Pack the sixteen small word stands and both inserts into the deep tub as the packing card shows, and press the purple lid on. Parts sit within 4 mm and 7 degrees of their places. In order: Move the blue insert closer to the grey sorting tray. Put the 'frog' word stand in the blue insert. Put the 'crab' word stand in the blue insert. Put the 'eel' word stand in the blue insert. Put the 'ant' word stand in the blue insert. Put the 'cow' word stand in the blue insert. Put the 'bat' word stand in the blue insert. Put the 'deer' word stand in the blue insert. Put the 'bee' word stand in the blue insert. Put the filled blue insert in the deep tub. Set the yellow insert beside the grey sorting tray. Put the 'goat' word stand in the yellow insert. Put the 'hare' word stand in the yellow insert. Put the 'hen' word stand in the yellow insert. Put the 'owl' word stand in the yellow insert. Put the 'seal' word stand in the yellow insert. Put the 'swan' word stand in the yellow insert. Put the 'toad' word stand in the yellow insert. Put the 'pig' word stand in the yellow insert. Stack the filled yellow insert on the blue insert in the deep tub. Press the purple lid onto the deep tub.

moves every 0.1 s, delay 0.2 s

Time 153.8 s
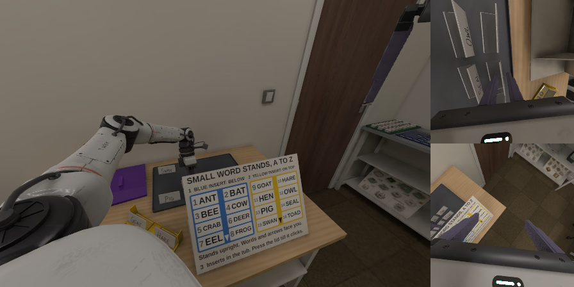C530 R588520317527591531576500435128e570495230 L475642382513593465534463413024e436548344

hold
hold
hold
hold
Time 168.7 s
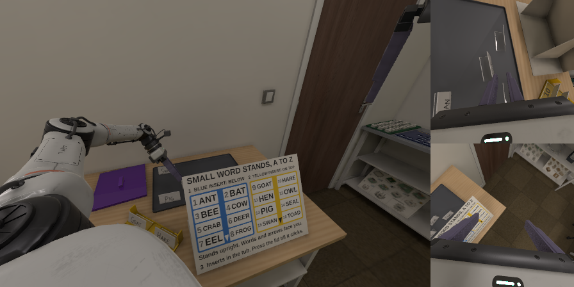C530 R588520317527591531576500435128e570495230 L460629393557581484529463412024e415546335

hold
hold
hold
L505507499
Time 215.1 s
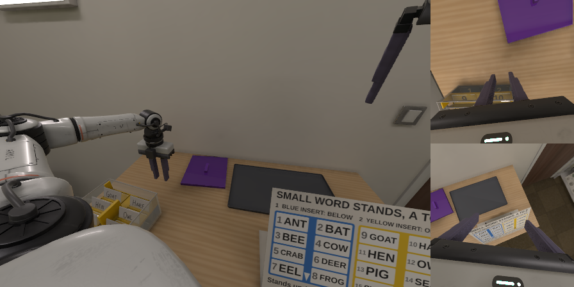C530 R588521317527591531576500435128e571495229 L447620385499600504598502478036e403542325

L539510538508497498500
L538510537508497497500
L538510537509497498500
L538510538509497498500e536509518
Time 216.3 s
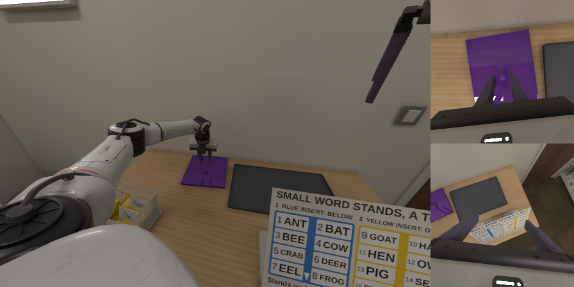C530 R588521317527591531576500435128e570495230 L487631424504595530599500488036e441552345

hold
hold
L500506504
L500513507
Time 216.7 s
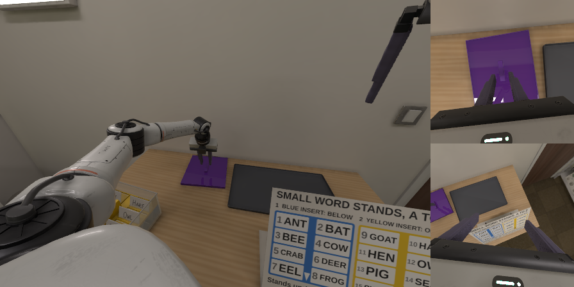C530 R588521317527591531576500435128e570495230 L487631424504595531599500488036e440552345

L500521509
L500524510500499499500
L500520508
L501513504500500500500
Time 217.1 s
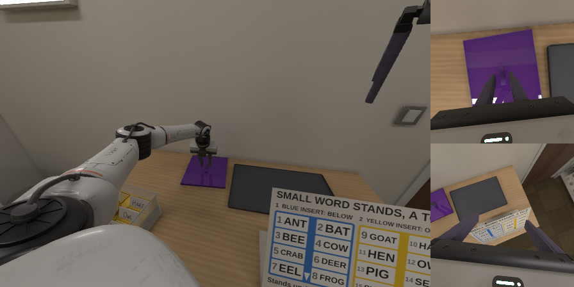C530 R588521317527591531576500435128e570495230 L487638427504595531599500488036e444555345

L501505502
hold
hold
L500500500500500500464
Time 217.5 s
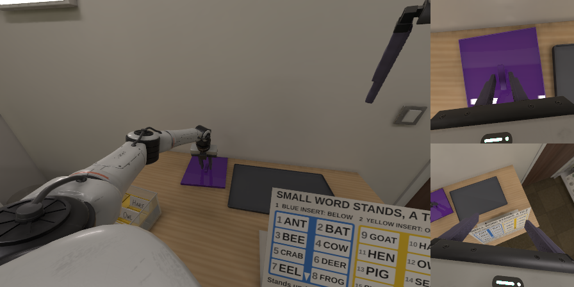C530 R588521317527591531576500435128e570495230 L487643429504595530599500489036e450559345

hold
hold
hold
hold
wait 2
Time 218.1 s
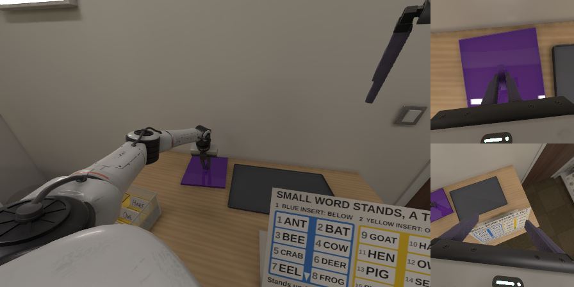C530 R588521317527591531576500435128e570495230 L487643429504595530599500489018e450559345

hold
L500493500
L499485500
L498476499500499500500
L495471495500497500500
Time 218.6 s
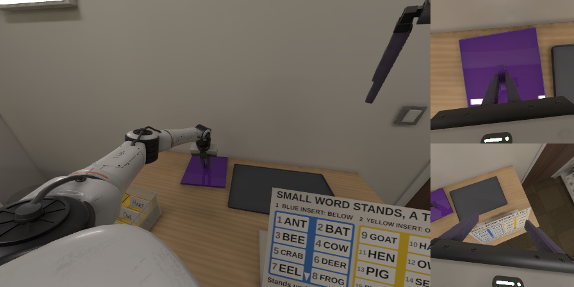C530 R588521317527591531576500435128e570495229 L487640429504595530599500489018e448557345

L486468486499492500500
L477468478498488499500
L472469473497485499500
L471471471497484499500
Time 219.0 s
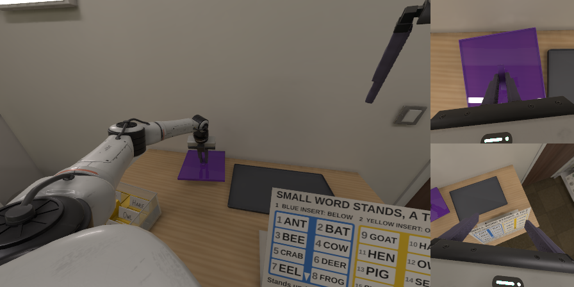C530 R588521317527591531576500435128e570495230 L481626423501595530600499500018e436551344

L470473470497483499500
L469475469497483499500
L468477468497482500500
L468479468497482500500
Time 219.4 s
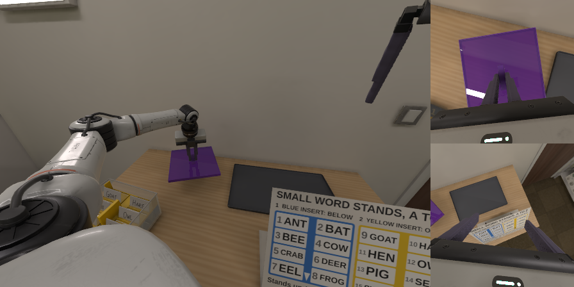C530 R588521317527591531576500435128e570495230 L468614410495596526597498525018e420546338

L467482468498482501500
L467484468498482501500
L467487468498482500500
L468490468499482500500
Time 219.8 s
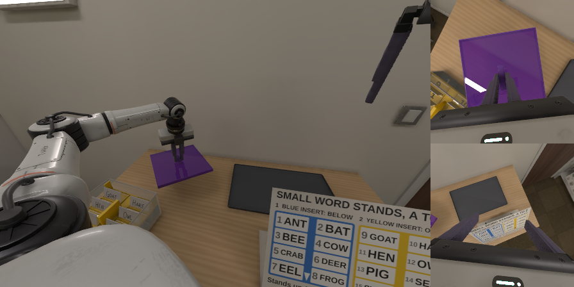C530 R588521317527591531576500435128e570495230 L456607398488597523588499548018e411544332

L468493468500481501500e477500479
L467495467499481502500
L467498468499482502500
L467500468500482502500
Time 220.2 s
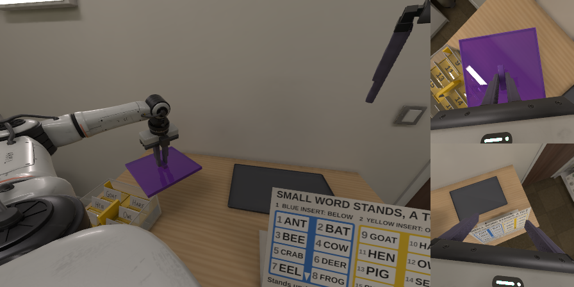C530 R588520317527591531576500435128e570495230 L441603384482597518571500571018e400542322

L468502468501482502500
L469502469501483502500e483501473
L472502473501485502500
L477502478501487502500
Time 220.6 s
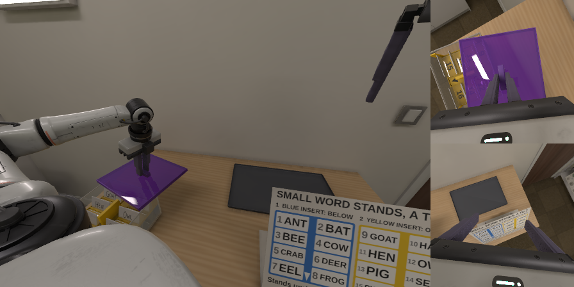C530 R588520317527591531576500435128e570495230 L425603368474596513546500589018e389541307

L484502484500491501500
L491501490500495501500
L496500496
hold
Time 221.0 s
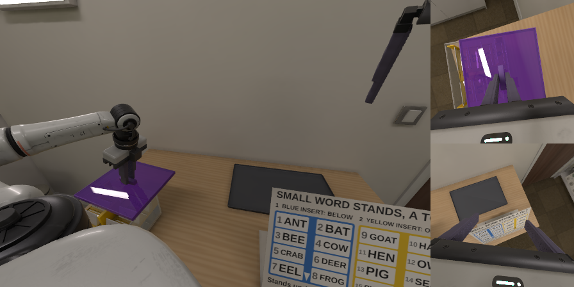C530 R588521317527591531576500435128e570495230 L418604361471595511533500594018e386541300

hold
hold
L497500496
L494501491
L491501487
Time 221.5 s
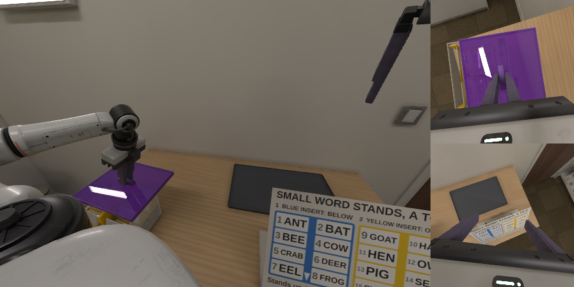C530 R588521317527591531576500435128e570495229 L417604360470595510533500595018e385540298

L488502483
L487502481e493501477
L487502481e493501475
L487503481e494501475
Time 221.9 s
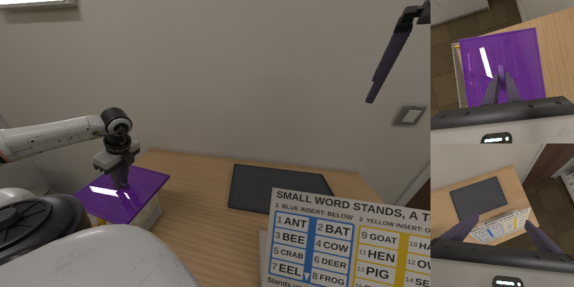C530 R588521317527591531576500435128e570495229 L413605354470595511533500595018e382540289

L487503482
L489505486
L492509490
L497514495
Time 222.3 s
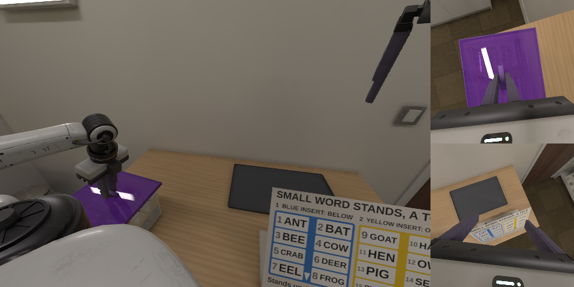C530 R588520317527591531576500435128e570495230 L407607346470595511533500594018e380540279

L499517498
L500514500
L500508500500500499500
L500503500
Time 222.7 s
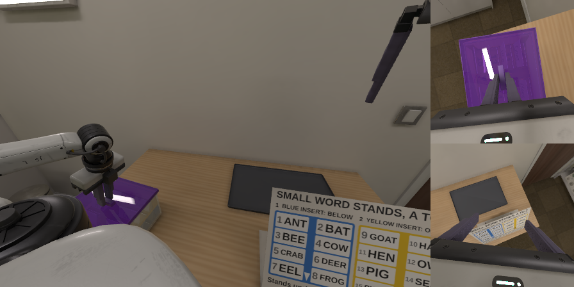C530 R588521317527591531576500435128e570495230 L406612344470595510533500595018e380540278

hold
hold
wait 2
L501501500
L501502500
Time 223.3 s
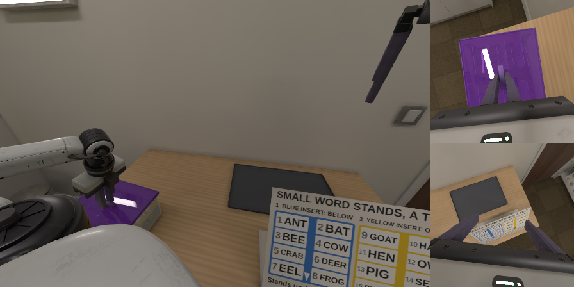C530 R588520317527591531576500435128e570495230 L406615344471595510533500595018e380540278

L501503500
L501505500
L501507500e500505500
L501510500
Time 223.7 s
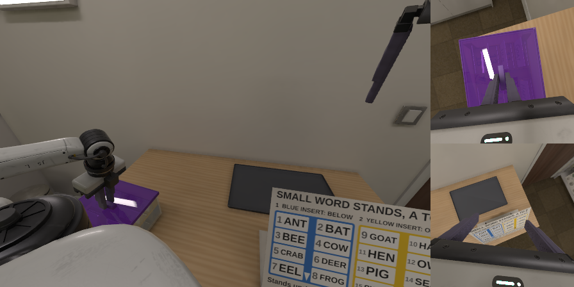C530 R588520317527591531576500435128e570495230 L406615344471595510533500595018e380540278

L501512500
L501514500
L501514500
L501514500
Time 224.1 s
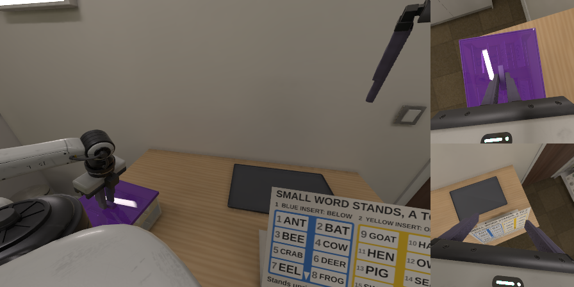C529 R588520317527591531576500435128e570495230 L405615344470595511532499595018e380541279

hold
hold
L501507500
L501503500
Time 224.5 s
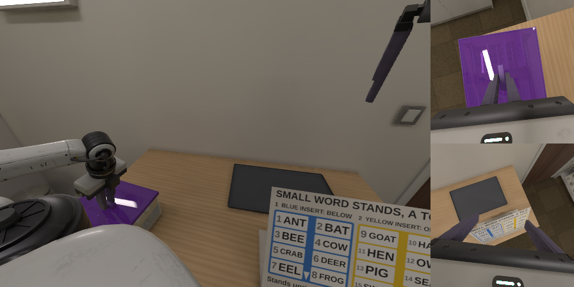C529 R588520317527591531576500435128e570495230 L405616344470595511533500595018e380540279

L501499500
L501496500500500499532
L501496500500500499500
hold
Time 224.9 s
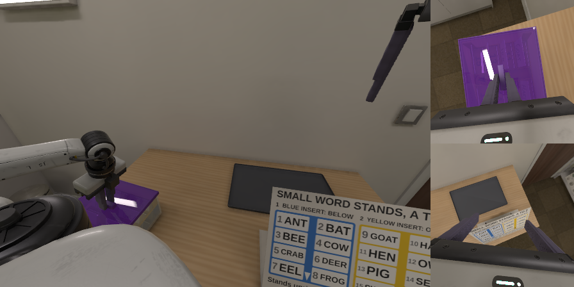C530 R588520317527591531576500435128e570495230 L406616344470595510533500595018e380540278

hold
hold
L499500500
L500498500
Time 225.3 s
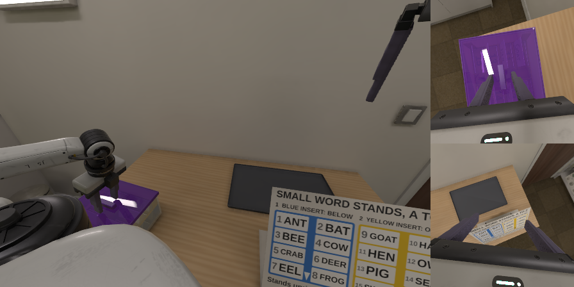C530 R588520317527591531576500435128e570495230 L406615344471595511533500595050e380540278

L500491500
L500481500
L500469499e500498497
L500460500e500498499
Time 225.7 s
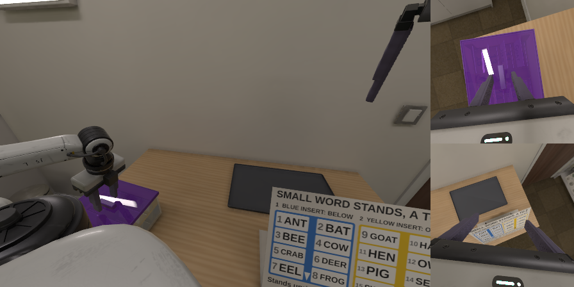C530 R588520317527591531576500435128e570495230 L406612344471595511533500595050e380540278

L500457500e501497503
L500460500e501488502
L500471500e502481501
L500482500
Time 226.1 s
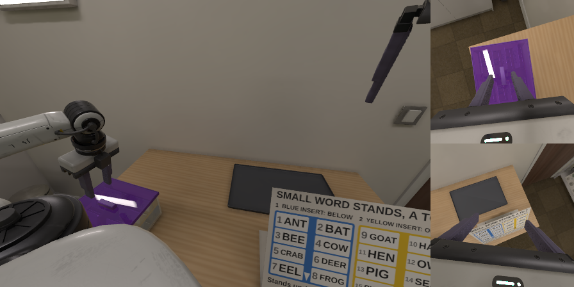C530 R588520317527591531576500435128e570495230 L406595344471595511533499594050e380539277

L500492500
hold
hold
hold
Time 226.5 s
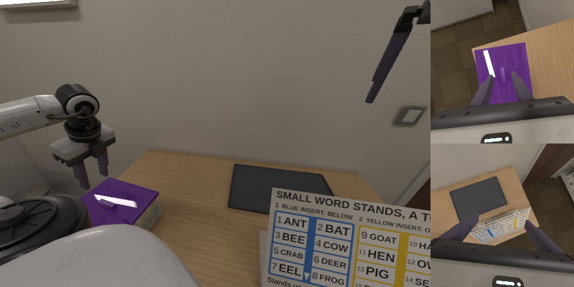C530 R588521317527591531576500435128e570495230 L406588344471595511533500595050e381534277

hold
hold
hold
hold
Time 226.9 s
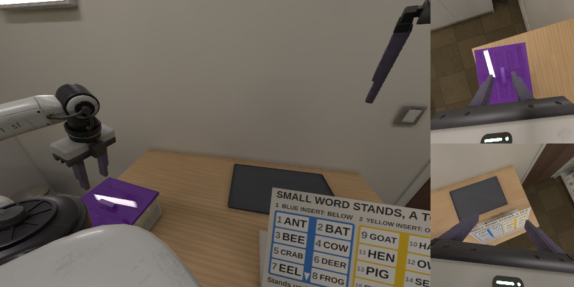C530 R588521317527591531576500435128e570495230 L406588344471595510533500595050e381534277

hold
hold
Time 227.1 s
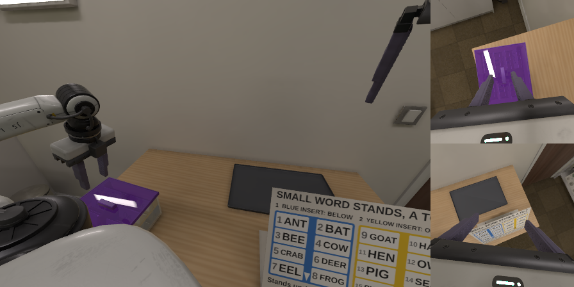C530 R588521317527591531576500435128e570495230 L406588344471595510533500595050e381534277

hold
hold
hold
hold
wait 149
done
